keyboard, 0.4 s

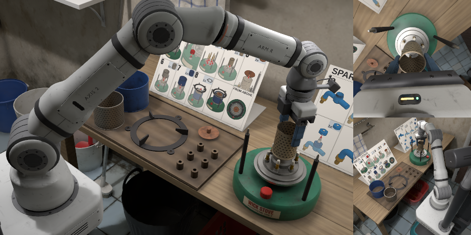R 325 672 845, 0 100 0, 25 0 -97, 64. Base. Camera 884, 2 60 80, 100 -4 0

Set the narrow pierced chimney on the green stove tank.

> f21 x10
